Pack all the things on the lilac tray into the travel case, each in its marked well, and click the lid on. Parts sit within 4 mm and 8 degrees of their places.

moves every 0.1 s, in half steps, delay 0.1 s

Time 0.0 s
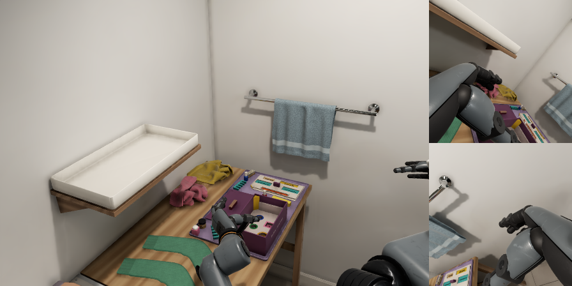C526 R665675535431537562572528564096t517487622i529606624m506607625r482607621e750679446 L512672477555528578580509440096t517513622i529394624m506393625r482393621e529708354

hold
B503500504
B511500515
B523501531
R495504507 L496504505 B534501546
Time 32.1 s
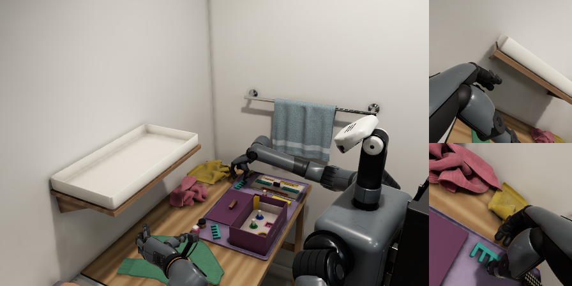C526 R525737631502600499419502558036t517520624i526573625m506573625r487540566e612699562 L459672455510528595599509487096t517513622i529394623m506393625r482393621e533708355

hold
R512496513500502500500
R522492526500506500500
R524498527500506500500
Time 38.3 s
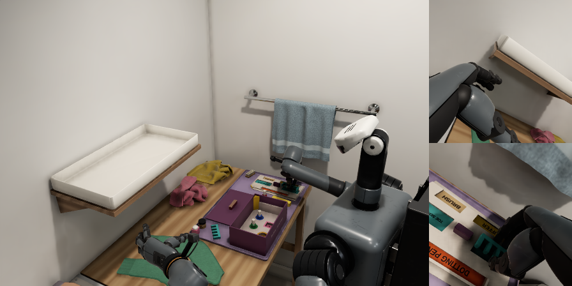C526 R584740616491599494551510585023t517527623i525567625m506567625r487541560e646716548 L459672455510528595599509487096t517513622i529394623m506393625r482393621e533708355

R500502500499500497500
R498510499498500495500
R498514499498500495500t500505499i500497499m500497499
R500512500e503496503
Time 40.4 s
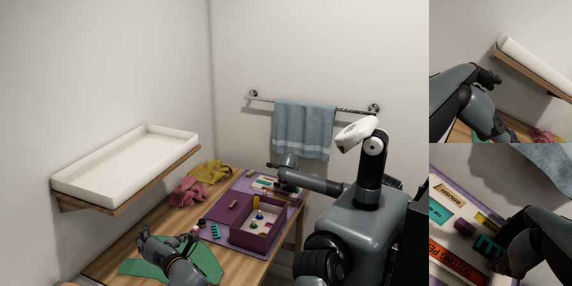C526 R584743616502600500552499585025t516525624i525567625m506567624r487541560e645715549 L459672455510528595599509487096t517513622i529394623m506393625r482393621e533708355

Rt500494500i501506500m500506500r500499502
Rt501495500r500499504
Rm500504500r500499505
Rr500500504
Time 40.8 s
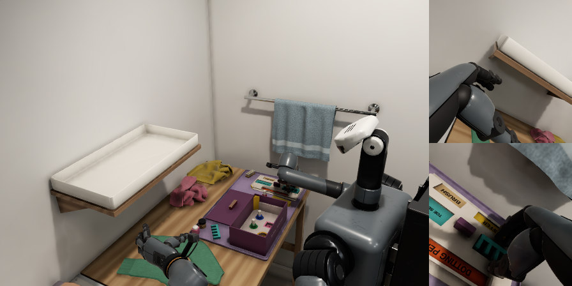C526 R584743615502600500552499585036t516520624i526573625m506573624r487540563e645715549 L459672455510528595599509487096t517513622i529394623m506393625r482393621e533708355

Ri500501500
hold
R499492497502500501500t500503500i500499500r500500501
R499480493507502503500t500506499i500497500m500498500r500500499
R491468479515504506500t500503500i500498500r500500501
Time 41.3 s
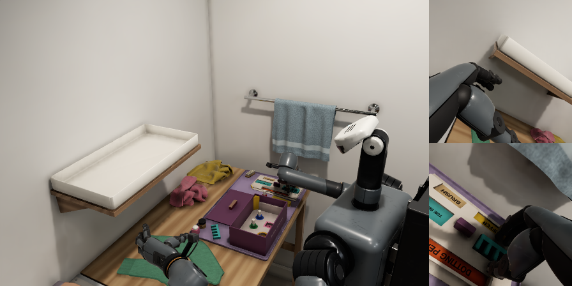C526 R584742615502600500552499585038t517520624i526574625m506574624r487541566e645715549 L459672455510528595599509487096t517513622i529394623m506393625r482393621e533708355

R479462461520506510500t500503500
R473468455518506509500t500504500i500498500m500498500r500500498
R476480462509504506500t500501500i500499500m500499500r500499500
R480488470501504503500t500499500m500499500e488500502
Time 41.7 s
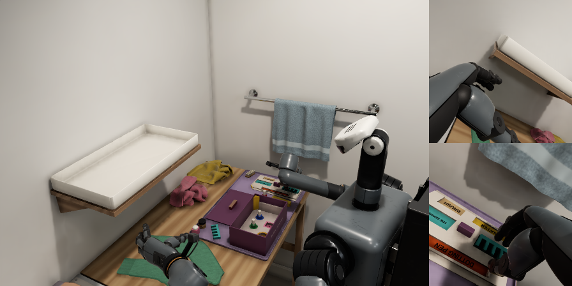C526 R580735609496599513555491583031t517524624i526572625m506572624r487541566e646718547 L459672455510528595599509487096t517513622i529394623m506393625r482393621e533708355

R473488472499502502500r500500502e513446542
R478492470499502502500e533400567
R485496468496504500500e520404558
R477498461486506497500e495396556
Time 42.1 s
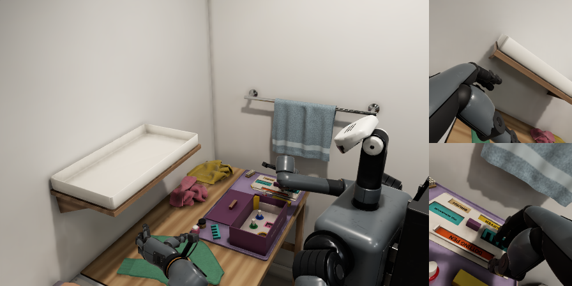C526 R574733602495599515557491581031t517523624i526571625m506571624r487540567e648707554 L459672455510528595599509487096t517513622i529394623m506393625r482393621e533708355

R470502456478506491500e473390556
R480510468480506490500e471426536
R490514483486504492500e476468516
R496510494491502496500e489488506
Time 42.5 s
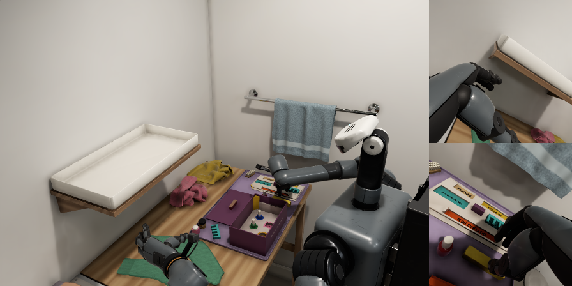C526 R569734594500600504561497579031t517523624i526571625m506571624r487540567e644688564 L459672455510528595599509487096t517513622i529394623m506393625r482393621e534708355

hold
hold
hold
R498516499e499494502
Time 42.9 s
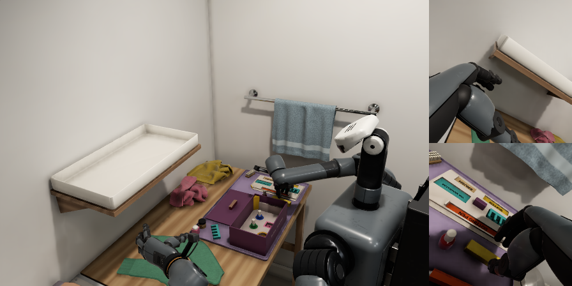C526 R569735593502600500562499579031t517523624i526571625m506571624r487540567e643687565 L459672455510528595599509487096t517513622i529394623m506393625r482393621e534708355

R498532499e499490504
R500534500e499496502
R500528500
R500518500500498500500
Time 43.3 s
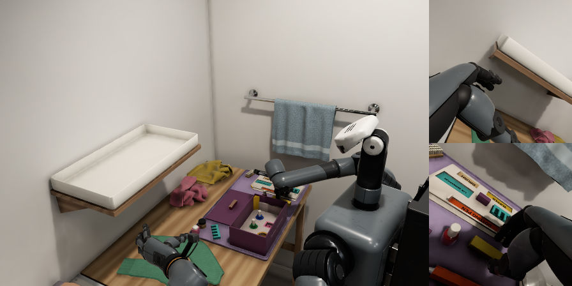C526 R569740593502600500562499579031t517523624i526571625m506571624r487540567e642685566 L459672455510528595599509487096t517513622i529394623m506393625r482393621e533708355

hold
hold
Rt500503500i500497500m500498500
Rt500505500i500495500m500495500
Rt500505500
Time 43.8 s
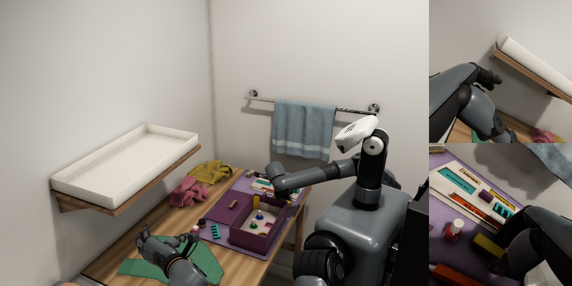C526 R569742593502600500561499579030t517524624i526570625m506570624r487540567e642686565 L459672455510528595599509487096t517513622i529394623m506393625r482393621e533708355

Rt500504500i500495500m500495500
Rt500504500i500495500m500495500
Rt500504500i500495500m500495500
Rt500499500i500495500m500495500
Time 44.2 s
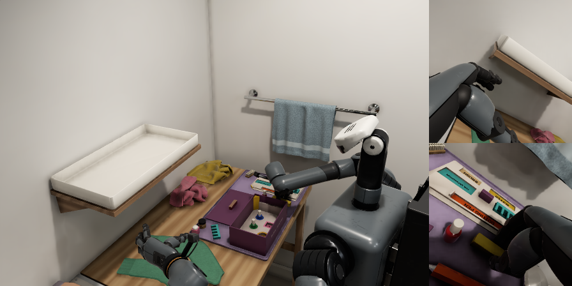C526 R569742593502600500561499579019t517529624i525564625m506564625r487540567e642686565 L459672455510528595599509487096t517513622i529394623m506393625r482393621e533708355

Rt500503499i500499499m500499499r500500499
R500498500t501506498i500498499m500499499r500500497
R500484500
R500470500t501507499i500497500m500498500r500500497e498478506
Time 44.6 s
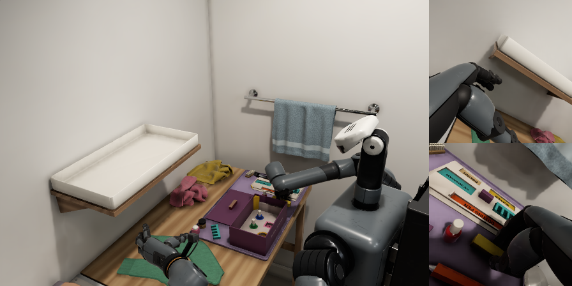C526 R569742593502600500561499579017t517529624i525562624m506562624r487540566e642686565 L459672455510528595599509487096t517513622i529394623m506393625r482393621e533708355

R500468500m500497499r500500497e497470507
R501472498t500505499r500500497e502474505
R501484498r500500497e501486503
hold
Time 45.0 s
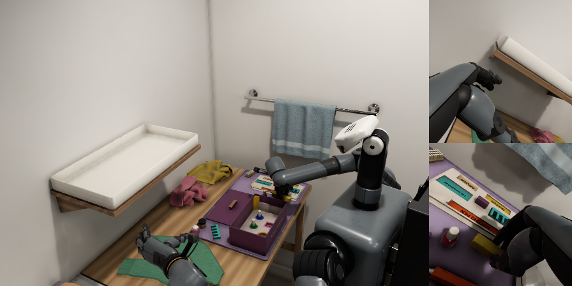C526 R569736593502600500561499579015t517531624i525563625m506562624r487540562e643681566 L459672455510528595599509487096t517513622i529394623m506393625r482393621e533708355

hold
R503482508497500501500i500497499r500501499e506478502
R508466518497498503500e509458504
R520462542499496504500e524456499
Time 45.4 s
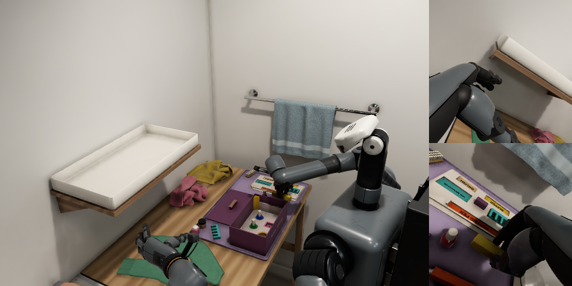C526 R569734594502600500561499579015t517531623i525562625m506562624r487541560e643679567 L459672455510528595599509487096t517513622i529394623m506393625r482393621e534708355

R530468566498496506500e530462495
R536480581497496507500
R539492587497496507500
R539504587497494507500
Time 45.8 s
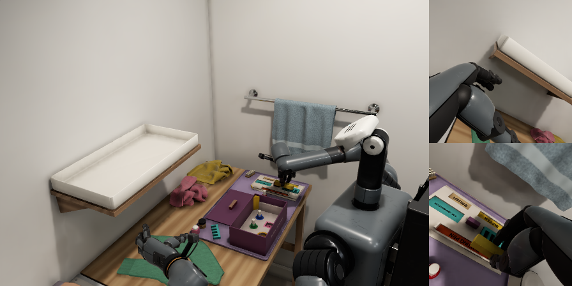C526 R575727606498600497559504581015t517531623i525562625m506562624r487541560e649670566 L459672455510528595599509487096t517513622i529394623m506393625r482393621e534708355

R538516584497494507500
R535530574497496507500
R528540561498496506500
R517540539500496504500
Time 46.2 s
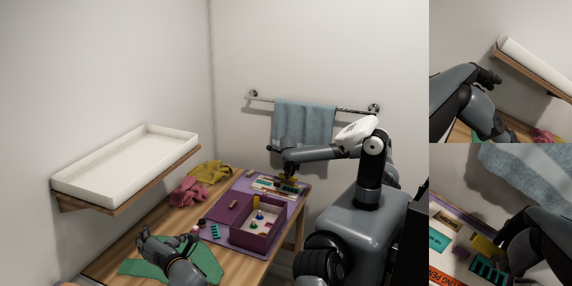C526 R583730624492600494555509583015t517531623i525562625m506562624r487541560e653669564 L459672455510528595599509487096t517513622i529394623m506393625r482393621e534708355

R508534518500498504500
R502520505
hold
hold
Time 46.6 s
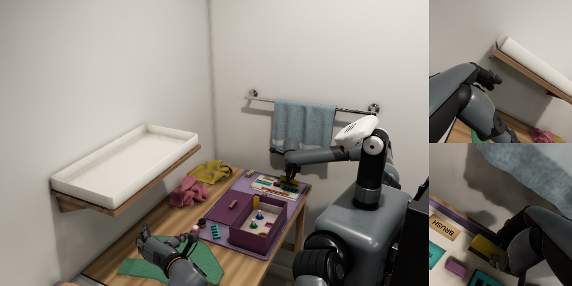C526 R585737630490599493553511584015t517531623i525562625m506562624r487541560e653671564 L459672455510528595599509487096t517513622i529394623m506393625r482393621e533708355

hold
R501506498501500496500
R501512496504500495500
R501514498
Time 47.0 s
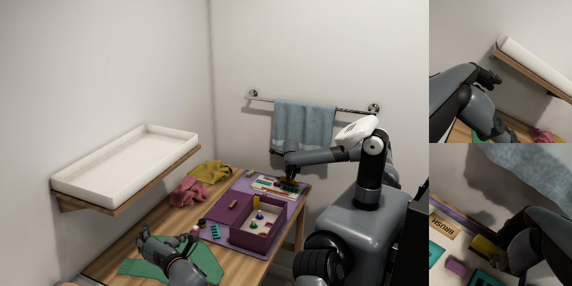C526 R585738630491599494554510584015t517531623i525562625m506562624r487541560e653672564 L459672455510528595599509487096t517513622i529394623m506393625r482393621e534708355

R501512498
R504506500
R506502500501500498500
R503502499507500492500
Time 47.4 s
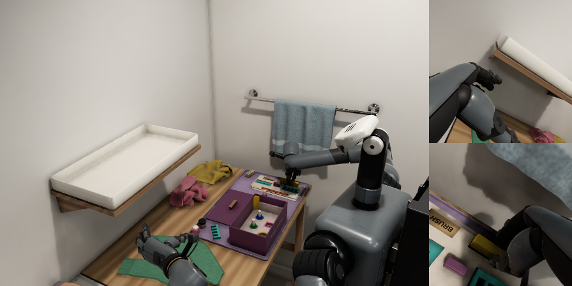C526 R586740629492600495554508584015t517531623i525562625m506562624r487541560e653673564 L459672455510528595599509487096t517513622i529394623m506393625r482393621e534708355

R495506496514500486500
R493508495514500486500
R493504495511500489500
hold
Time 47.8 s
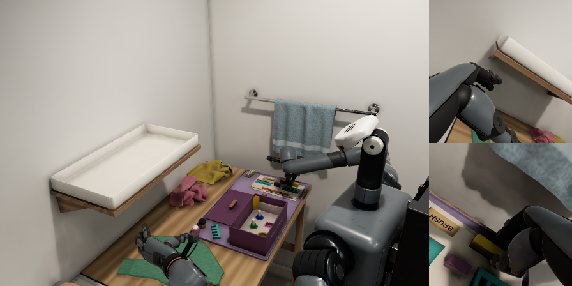C526 R586741629501600504554496584015t517531623i525562625m506562624r487541560e651675565 L459672455510528595599509487096t517513622i529394623m506393625r482393621e534708355

hold
hold
hold
hold
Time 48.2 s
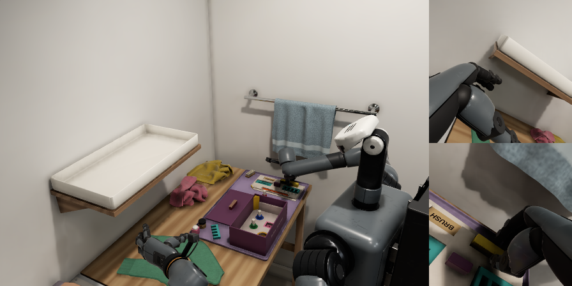C526 R585742629502600505554495584015t517531623i525562625m506562624r487541560e651676565 L459672455510528595599509487096t517513622i529394623m506393625r482393621e534708355

R502500501
hold
R502502501
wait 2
Rt501503499m500499500
Rt500501500i500499500
Rt500499500i500501500m500501500
Rt500499500i500502500
Rt500498500i500502500m500502500
Rt500498500i500503500m500503500
Rt500495500i501506500m500505500r500500501
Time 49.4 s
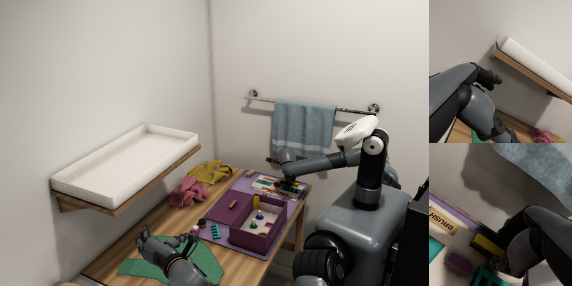C526 R586742629502600505554495584018t517529623i525564625m506563624r487541560e651675565 L459672455510528595599509487096t517513622i529394623m506393625r482393621e534708355

Rt500496500r500499504
Rm500503500r500499505
Ri500501500r500499505
R500494500t500498500i500501500m500503500
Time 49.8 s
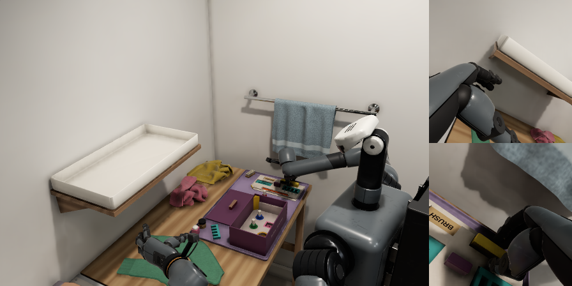C526 R586742629502600505554495584028t517525623i526569625m506568624r487540563e651676565 L459672455510528595599509487096t517513622i529394623m506393625r482393621e534708355

R497476497502494501500t500496500i500504500m500505500r500500502
R492454493506486500500t500496500
R478436480512478503500
R461426467516472504500
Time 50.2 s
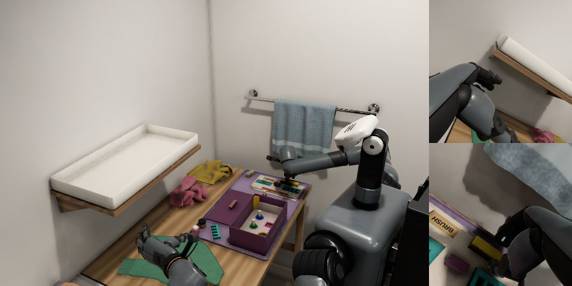C526 R585737628502600507549493587034t517522623i526572625m506572624r487540566e653673564 L459672455510528595599509487096t517513622i529394623m506393625r482393621e533708355

R446430457516468504500
R435440448514466503500
R426450442513466505500
R422458441513466505500e488498508
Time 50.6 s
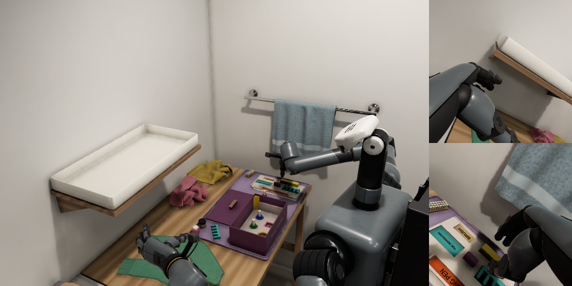C526 R573722620496598518528484595036t516520623i526573625m506573624r487540566e656668563 L459672455510528595599509487096t517513622i529394623m506393625r482393621e533708355

R419466439511466504500e480504507
R418472437508466501500
R416478436504466500500
R415482438501464498500
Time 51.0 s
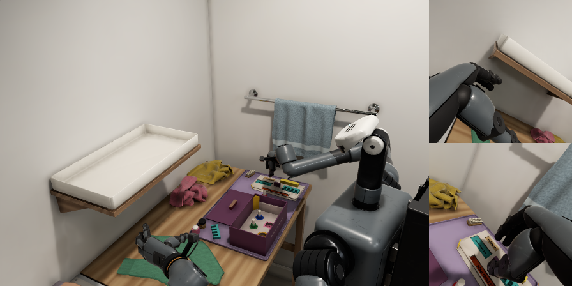C526 R555714607488596524504476597036t516520623i526573625m506573624r487540566e651669565 L459672455510528595599509487096t517513622i529394623m506393625r482393621e534708355

R415486438501464498500
R416488436501466498500e450514512
R416492436501466498500
R414494435501466498500
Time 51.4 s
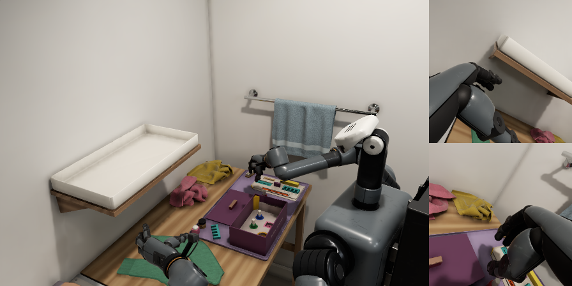C526 R536711593484596521478476594036t516520623i526573625m506573624r487540566e640674568 L459672455510528595599509487096t517513622i529394623m506393625r482393621e534708355

R414498435503466499500
R416502436503466499500e441516502
R416506436503466499500e440510500
R416506436503466499500e437512496
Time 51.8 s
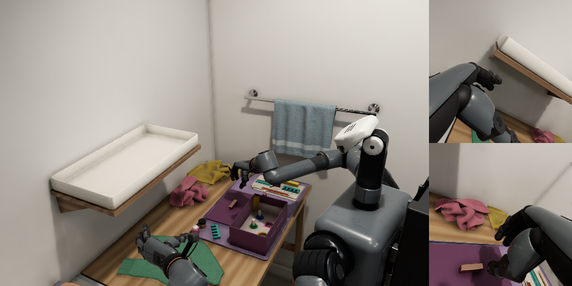C526 R517710579481597518454475585036t516520623i526573625m506573624r487540566e627678569 L459672455510528595599509487096t517513622i529394623m506393625r482393621e533708355

R416512436500466496500e434512493
R415516438497466492500e429508489
R414518440496466488500e422500484
R416524441495466485500e420498479
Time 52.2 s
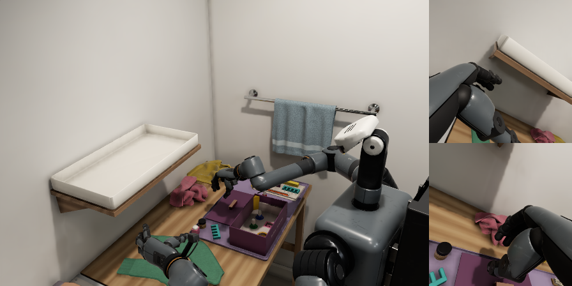C526 R498713565481597512433478570036t516520623i526573625m506573624r487540566e611680568 L459672455510528595599509487096t517513622i529394623m506393625r482393621e533708355

R422532443495468485500e420496474
R426540447494468483500e424500470
R436550455494470483500e432506466
R448556464493472484500e442510466
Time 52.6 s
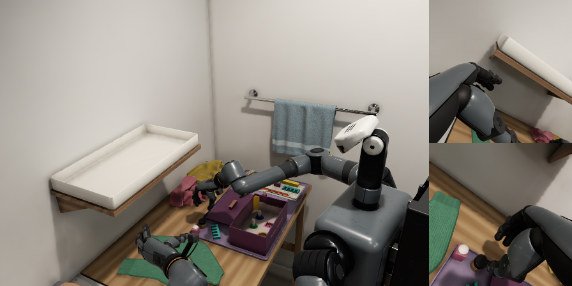C526 R480720552491600505415490552036t516520623i526573625m506573624r487540566e593679562 L459672455510528595599509487096t517513622i529394623m506393625r482393621e533708355

R468552478494478487500e463510474
R486542492497486492500e482506486
R498522499499494497500e495504496
hold
